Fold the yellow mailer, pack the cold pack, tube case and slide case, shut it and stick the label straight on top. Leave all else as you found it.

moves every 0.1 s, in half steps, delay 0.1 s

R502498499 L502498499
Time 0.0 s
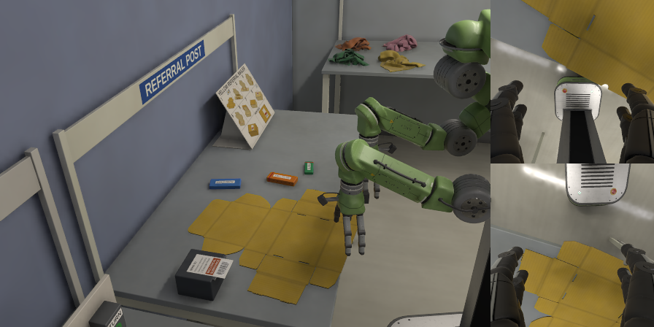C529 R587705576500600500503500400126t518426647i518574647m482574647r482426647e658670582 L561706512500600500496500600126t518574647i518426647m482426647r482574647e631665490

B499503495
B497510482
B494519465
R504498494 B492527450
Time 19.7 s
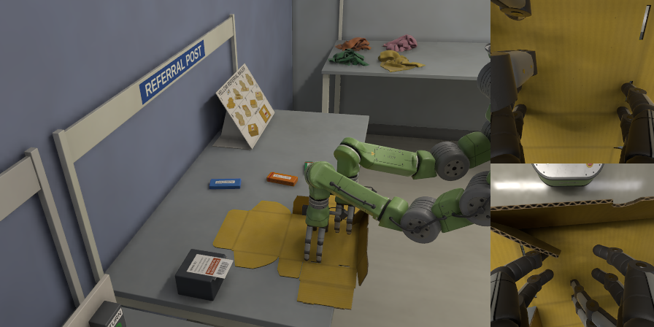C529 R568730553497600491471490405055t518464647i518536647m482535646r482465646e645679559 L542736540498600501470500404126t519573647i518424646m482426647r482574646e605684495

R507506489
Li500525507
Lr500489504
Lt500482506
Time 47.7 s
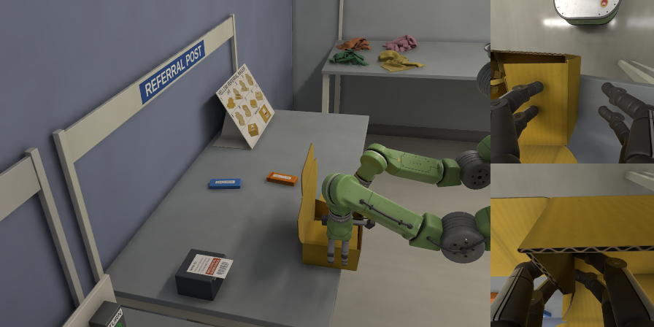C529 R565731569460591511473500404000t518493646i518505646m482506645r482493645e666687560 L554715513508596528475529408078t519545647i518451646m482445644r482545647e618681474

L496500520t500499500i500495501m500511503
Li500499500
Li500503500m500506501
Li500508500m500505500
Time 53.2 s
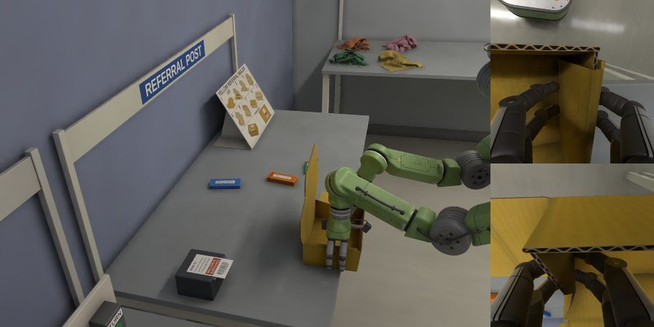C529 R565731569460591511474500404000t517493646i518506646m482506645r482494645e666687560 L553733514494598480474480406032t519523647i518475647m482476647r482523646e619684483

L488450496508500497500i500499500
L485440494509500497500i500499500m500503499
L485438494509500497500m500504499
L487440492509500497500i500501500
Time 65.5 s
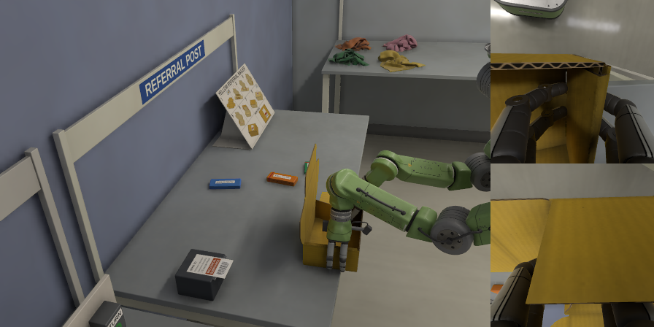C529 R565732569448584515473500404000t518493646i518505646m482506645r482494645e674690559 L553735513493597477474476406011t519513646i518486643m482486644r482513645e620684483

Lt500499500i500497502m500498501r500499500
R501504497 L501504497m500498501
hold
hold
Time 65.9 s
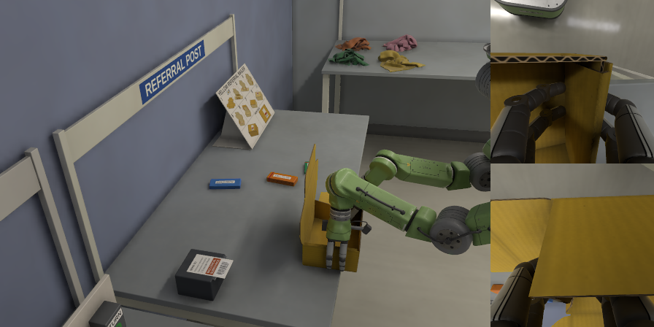C529 R564732569448584515473500404000t517493646i518506646m482506645r482494645e673690559 L553735513493597477474476406013t519513646i518484645m482484645r482513645e620684483

Rt501524486i500466476m500466477r500535477 L503504497507500502500t500497499i500501500m500502500r500496499
Rt501526484i500463473m500463474r500537474 L504502494517500505500t500489495i500514495m500515495r500483493
Rt501527483i500462472m500463473r500538473 L504498494526500508500t500479489i500527487m500529486r500470484
L506496494533500510500t500475485i500533480m500534479r500465476
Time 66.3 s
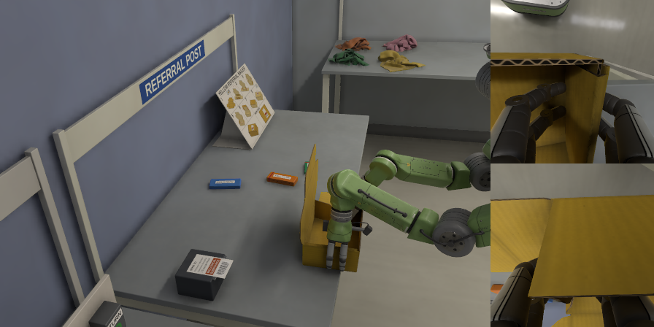C529 R564732569448584515473500404000t518493645i518505646m482506645r482494645e673689559 L553735513490598485475483405005t519509644i518488644m482488644r482509644e624687479

L506494494536500511500i500530481m500531480r500467477
L507494495536500513500t500478487i500530482r500468478
L505492496536500513500m500532480
R503508501t501521488i500470481m500471482r500530481 L505494496536498513500t500480488i500531481r500469479
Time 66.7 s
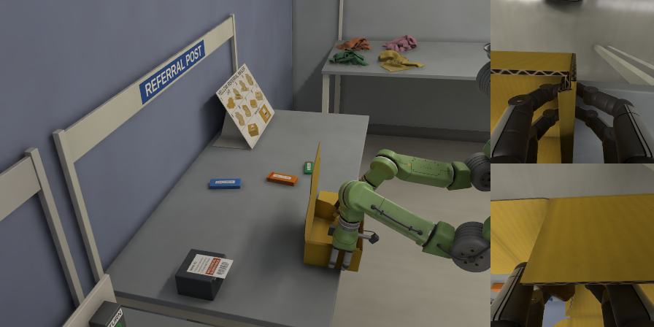C529 R564731568447584515473500404000t518493646i518505646m482506645r482494645e673689559 L554734512483598511475507403003t519507643i518488643m482488644r482507644e633692471

R503508503t500507497i500489495m500489495r500511495 L503494497529498511500t500480489m500534477
R506506504t500499500i500501500m500500501r500500501 L502494499522500509500
R506502506i500501500m500501500r500499500 Lt500482491i500533480m500536475r500471481
R505496507499500496500t500499499i500501500m500501500r500499500 L500498500506498504500
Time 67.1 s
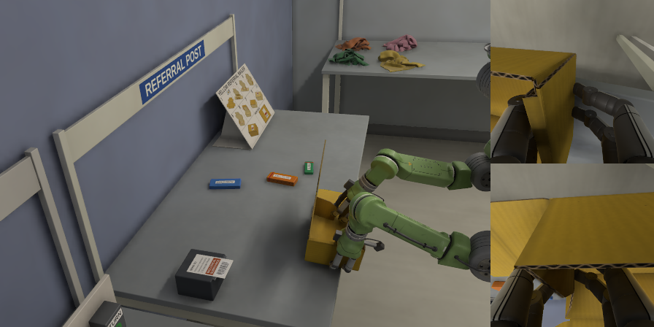C529 R565730569447584515473500404000t517491646i518507646m482508646r482492646e674689559 L555733512478593529474523406003t519506642i518487644m482486646r482505643e638694468

R500476506494500487500t500498499i500502499m500502499r500499499
R499454503490500478500t501495500i500507500m500505500r500495500
R498442501487498475500t501488500i500513500m500514500r500487500 Li500533479r500473482
R497442499486498473500t501486501i500516501m500515501r500484501 Lt500483491m500534477r500473483
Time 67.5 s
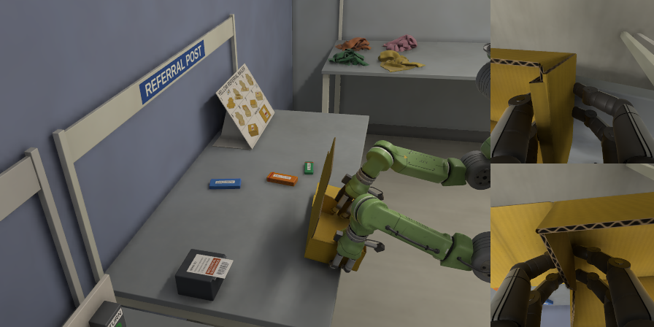C529 R565724570456589510473498404009t518487646i518512646m482511645r482488646e665685560 L554733512477593530475524406003t519506643i518487644m482487645r482506643e639694467

R497442499486498473500r500488501 Li500532480r500474484
R494444494487498475500t500503500i500496500m500498501r500503500 Lt500484492i500531481m500533478
R481452469485498482500t500505500i500495500m500496501r500504500 Lr500475485
R467462442486498490500t500505500i500495500r500505500
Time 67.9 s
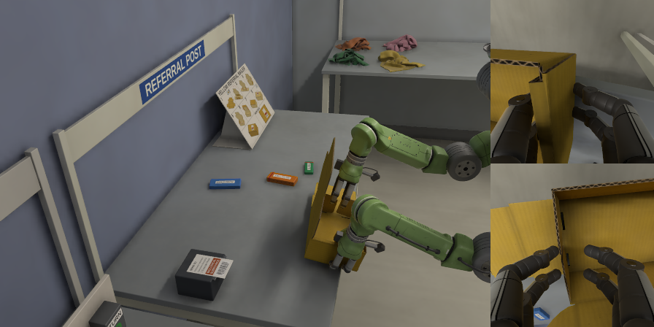C529 R563712568474596500474492404026t518478646i518520647m482521647r482478646e651677561 L554733512477592530475524406003t519506643i518487644m482487645r482506643e639694467

R461472425487498494500t500499500i500495500m500495500r500501500 Lt500485492i500530481m500532479r500476485
R462480420485498494500i500495500m500494500r500499500 Lr500476486
R465490417485498494500i500495500m500494500 Lt500485493
R467496416486498496500i500495500m500494500
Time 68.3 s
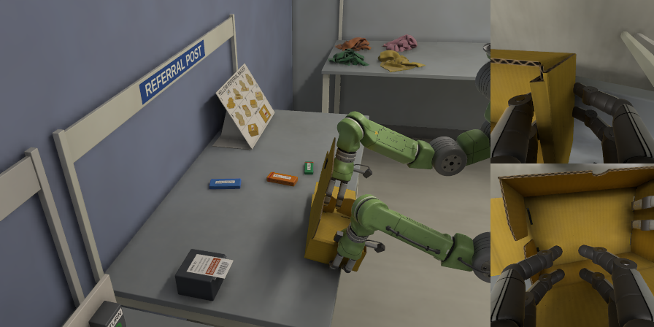C529 R555707551479597489475484405020t518479646i518515647m482515647r482480646e639673559 L554733512477592530475524406003t519506643i518487644m482487645r482506643e639694467

R469500418486498496500i500495500m500494500
R469502418483498495500i500495500m500494500
R469506416483498495500i500494500m500494500 Lt500487493i500529482m500530480r500477486
R472512419484498497500i500494500m500495500e463492479 Lt500488494i500527484m500529481r500478487
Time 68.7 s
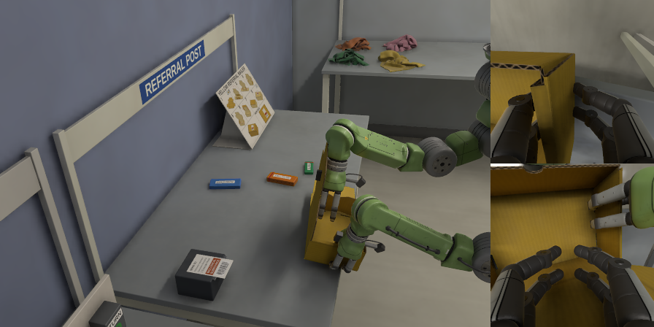C529 R548707533484596478475475406014t518479646i518509647m482508647r482480646e629671554 L554733512477593530475524406003t519506643i518487644m482488645r482507644e639694467

R478518429487498498500t500511497i500485493m500485493r500516495e474492481 Lr500478488
R485522444489500498500t500502500i500498499m500498499r500502500 Li500528483r500477487
R491520461491500499500t500503501r500503501
R495516474494500500500t500502501i500505503m500504502r500501502
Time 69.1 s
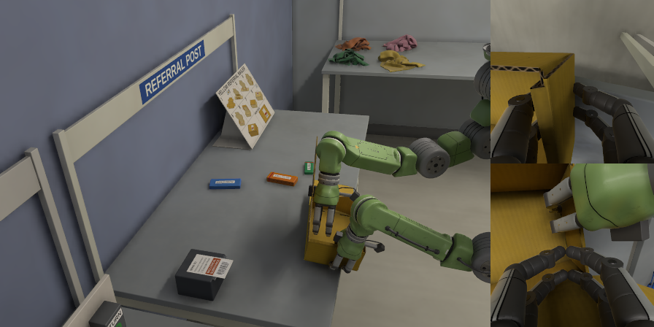C529 R543710519487595471475468408000t518484645i518499644m482500644r482486645e625670551 L554733512477593530475524406003t519506643i518487644m482488645r482507644e639694467

R497506486r500503501
Rt500505500r500505500
R502502499t500504501r500506500 Lt499488495r500474486
Rt500505501r500506500
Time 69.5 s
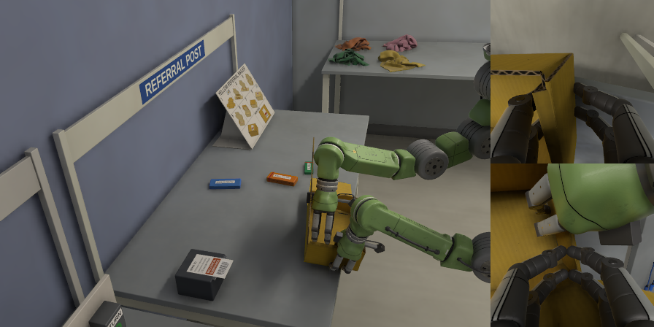C529 R542712515487594468475466409000t518487647i518501645m482501645r482487647e624670550 L554733512477593530476524406003t519507643i518487644m482489644r482509644e639694467

Rt500506500r500507500
R505500502t500508499r500507499 Lt500489495i500527484m500526483r500475486
R509500514502500499500t500507497i500497499m500496499r500509496 L503494503501502504500i500526484m500525483r500476486
R517500530504500499500t500506497
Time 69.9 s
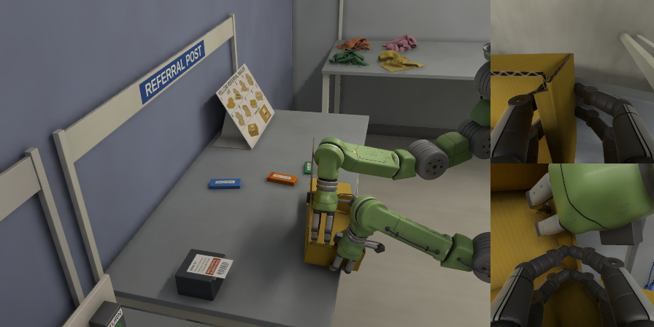C529 R542712516487594468475466409000t518491648i518503646m482504646r482491648e624670550 L554733512477593530476524406003t519507644i518488644m482489644r482509645e639694467

R526498550506500498500t500505497r500508496 Lt500490496i500525485m500525484r500477487
R531498565508500499500
R530510568508500499500m500495498r500507497 Lt500489495i500526484m500527482r500477488
R527528560509500497500i500496498
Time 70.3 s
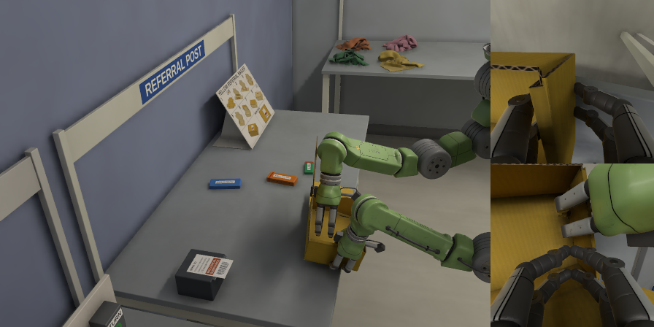C529 R547713527488596473475471408000t518492647i518504646m482504647r482492647e630672554 L554733512477593530475524406003t519507644i518488644m482489645r482508644e639694467

R518550540509500497500
R509564520509500497500t500504498
R505558509508500497500m500496497r500506497
R503544503506500500500 Lt500492496i500521488m500521487r500482491
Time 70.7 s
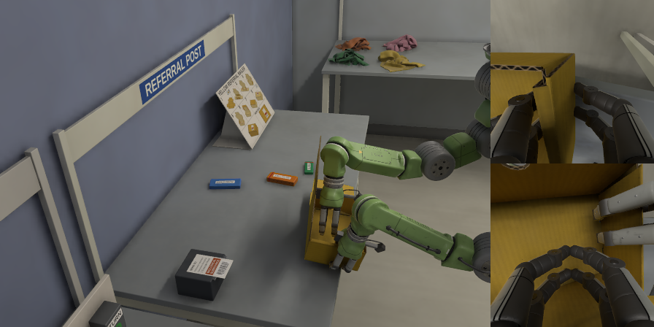C529 R550723535490597478474476406000t518492647i518504646m482504647r482492647e632675556 L555733512477592530475524406003t519507644i518488644m482489644r482508644e639694467

R503528501504500499500m500496498 L502498499501502502500t500497499i500508497m500508497r500494498
R504518501 L503498501500506500500t500501500i500499500m500499500r500501500
R507514502t500504498 L503498501502506499500
R507514502499498498500 L503498501503506501500m500501499
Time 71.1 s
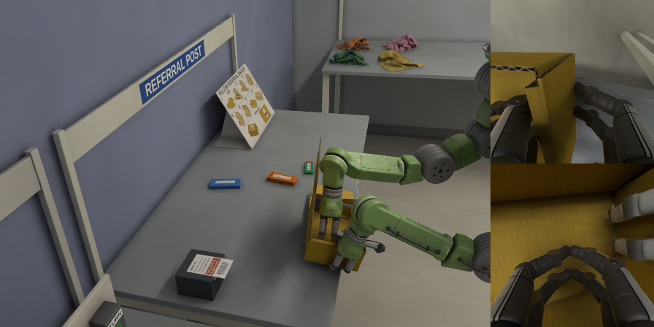C529 R551731535492598481474480406000t518491647i518504646m482505646r482492647e633678555 L554733512478593530472524407007t519508644i518485645m482486645r482509644e639694467

R505514502i500497499m500496498r500505498 L504498501501506502500i500502499
R505514502499500498500 L503498501500506500500t500499500m500502499r500498499
R505516502t500503498 L503498501500506500500i500503499r500497499
R505516502499500498500 L503498501m500503499
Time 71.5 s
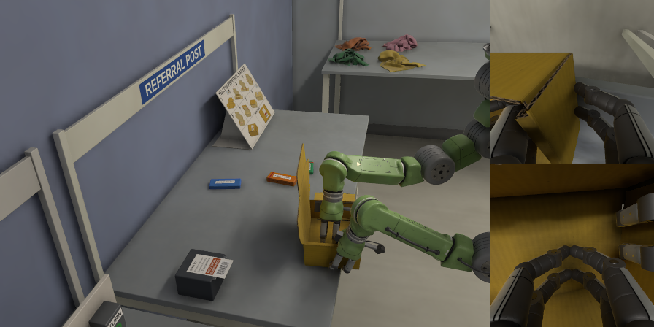C529 R552734536493598481474479406000t518492647i518504646m482505646r482492647e633679555 L555733513479592532468524408008t519509644i518485645m482487645r482511645e639694467

R505516502i500497498 Lt500498499i500504499r500496499
R504518501t500507497i500490495m500489495r500512494
R504518501t500518491i500474484m500474484r500526484 Lr500495498
Rt500527484i500462472m500462471r500538472 Lt500497499i500504498r500494498
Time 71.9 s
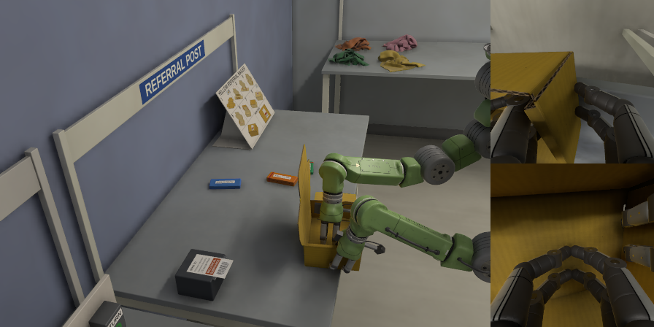C529 R552735536494598480474479406000t518494645i518505646m482505646r482494646e632679556 L555733513479592532467524409008t519509645i518486645m482488645r482511645e639694467

Rt500527484i500462471m500462471r500538472 Lm500502499
Li500504498r500493497
hold
R505510496i500461471m500462471 L501500502t500496498r500492497
R505502496t500526484m500461471r500538472 L501502502
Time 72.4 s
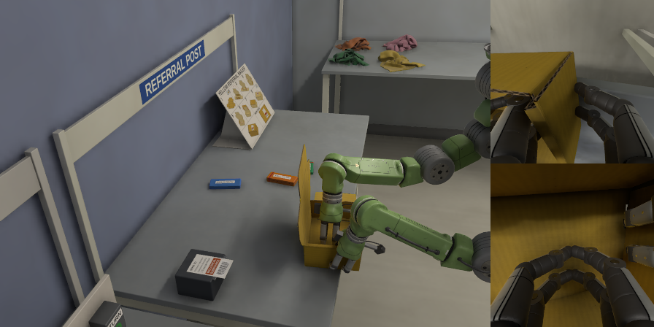C529 R552735537494598480474480406000t518495644i518504645m482504645r482495645e632678556 L555733513479592532468524409007t519509644i518486645m482488644r482511645e638694467

R503486497498500501500 L501504502i500505498
R501466497497498503500 L501506502m500503499r500492496
R498440501495498504500t500527483
R501424502492498503500 Li500506498r500493497
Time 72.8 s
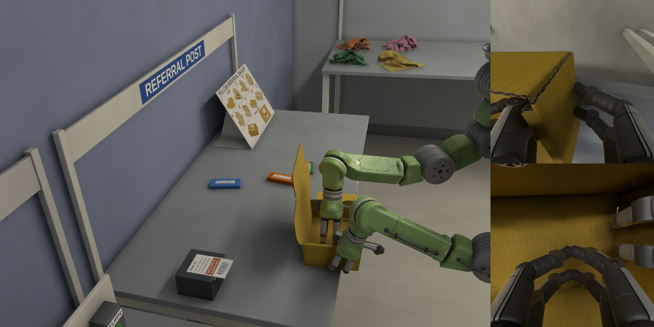C529 R552728536493597478476477406000t518495645i518504645m482503645r482494645e632677556 L554733513479592532468524409006t519508644i518485645m482487645r482509644e639694467

R497418497492498503500
R493424486493498505500 Li500507498m500505499
R484442465493496505500 L502504499
R478464444492496503500t500521488i500468479m500469479r500532480
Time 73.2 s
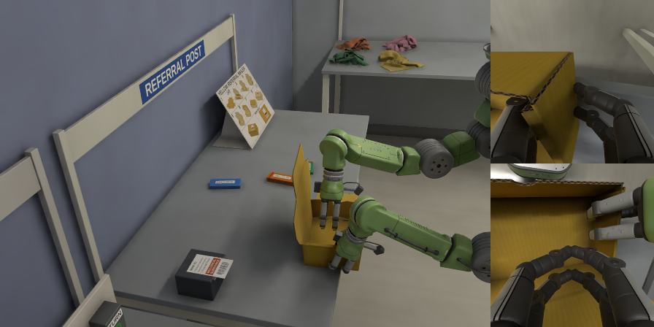C529 R550713532491596473478471407000t518495645i518504645m482503645r482494645e630672556 L555733513479592532468524409006t519508644i518486645m482487645r482509644e638694467

R474486431494496502500t500514492i500477486m500477486r500523487
R475500428494498502500t500508496i500486493m500487493r500514493 Li500508497
R482506441492498503500t500500499i500496498m500497498r500503498 Lm500506498
R490508459495498504500t500500499i500498499m500498499r500502499
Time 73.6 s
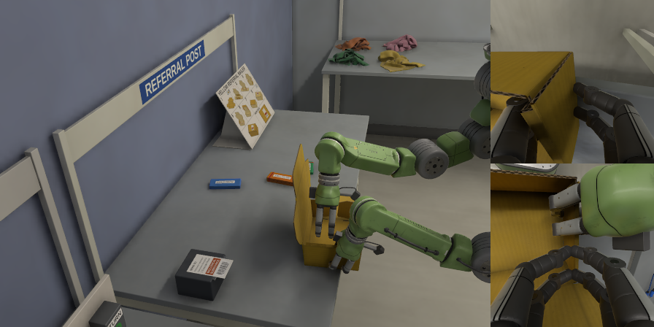C529 R544712518490594468481467408000t518493646i518504646m482505646r482493646e624670551 L554733513479592532468525409006t519508644i518486644m482487645r482509644e638694467

R497506480t500500499
Lt500498500i500509497r500493498
Lm500507498
Rt500496501i500503502m500503501r500497501
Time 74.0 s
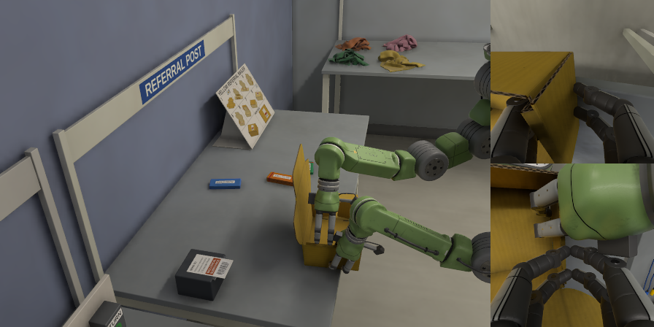C529 R544712515489594468481466408000t518491645i518505646m482505646r482492646e624671550 L555733513479592532468525409006t519508644i518486644m482487645r482509644e638694467

R500498500t500499501r500500501
Ri500502501 Lm500507497
R501500502m500500501r500502500 Li500510497
R498504505500502500500t500502500i500499500m500499500r500502500
R496506506t500503500i500499500m500498500r500502500
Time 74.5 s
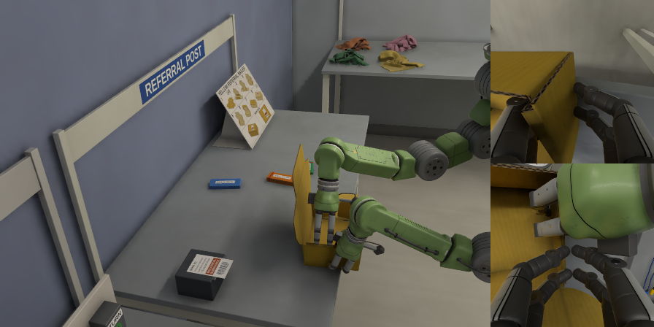C529 R543713515489594468481466408001t518490646i518507647m482508647r482492647e624671550 L555733513479592532468525409006t519508644i518486645m482487645r482509644e638694467

R494506506t500503500 Li500510496m500508497
R496508506t500503500i500498499m500498499r500502499
R499512503t500509496i500483492m500484492r500516492
R501516502t500512493i500478488m500479488r500522488 Li500511496r500492497
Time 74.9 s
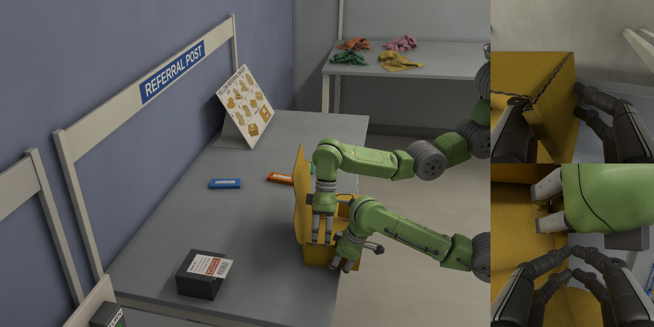C529 R542714516489594468481466408000t518494646i518507647m482507647r482493647e623671550 L555733513479592532468525409006t519508644i518486645m482487645r482509644e638694467

R503518501500502500500t500512493i500476486m500477487r500523487
R503522501i500475486 Lm500508497
R502526499500500500500t500521487i500463474m500464475r500534476 Lm500508496
R502526499t500523485i500459469m500461471r500538472 Lt500498498i500511495r500492496
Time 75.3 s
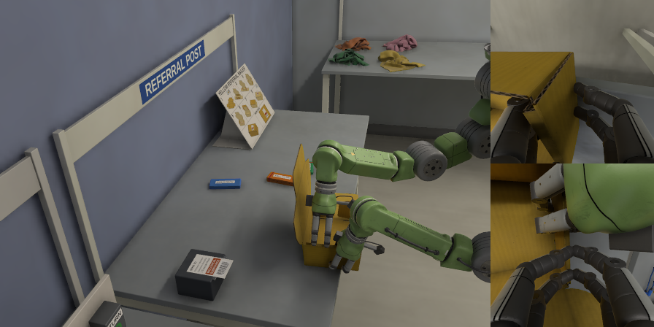C529 R542715516488594467480466408000t519497644i518506647m482506646r482496645e623672550 L555733513478592532468524409006t519508644i518486645m482487645r482509645e638694467

Rt500523485m500460470 Lm500508496
Rt500522486 Lm500508496
Lm500508496
hold
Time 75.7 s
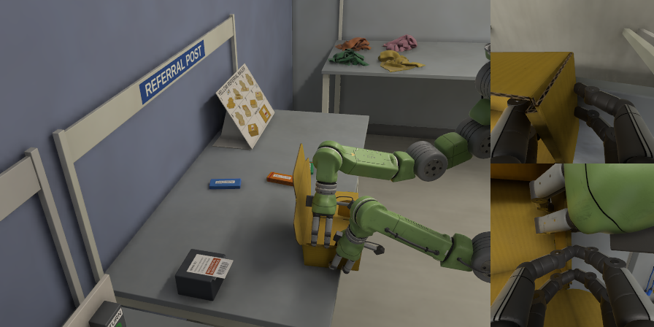C529 R542716516488594467480465408000t519498643i518506647m482506646r482497644e623672550 L555733513478592532468524409006t519508643i518487644m482488644r482509644e638694467

R503524501
R504526505 Lt500498500
R505530507e508502504 Lr500491497e502502499
R504534505 Lt500497500
R504536505 Li500511495
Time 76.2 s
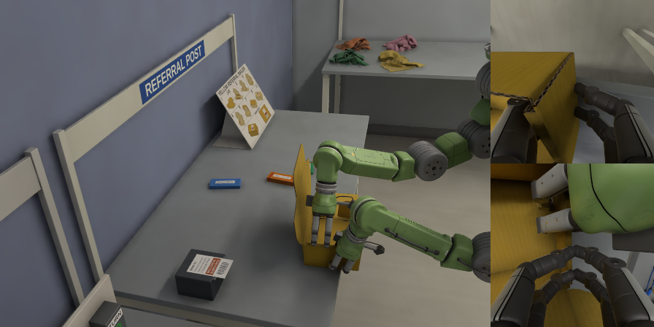C529 R542716517488594467480465408000t519499642i518507647m482507647r482498644e624671551 L555733513478592532468524409006t519508644i518487644m482488644r482509644e638694468

R504540505r500535474
R503540503t500518489i500458469m500459470r500532477 Lm500509496
Rt499513493i500462475m500463475r500527483
Rt499509496i500467481m500468481r500521488 Lr500491496
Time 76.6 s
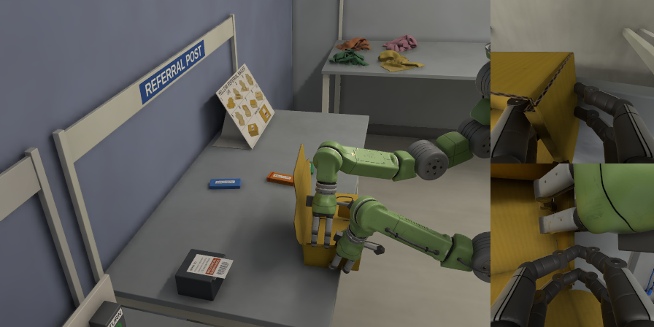C529 R542717518488593466480465409000t519502641i518508647m482508648r482501642e624672551 L555733513478592532468524409005t519508644i518487644m482488644r482509644e638694468

Rt499505499i500473486m500474486r500516493
Rt500501501i500479490m500479490r500510496
R504540501t500497503i500485494m500486494r500503500
R505544502t500496503i500486494m500486494r500502500 Lr500490497
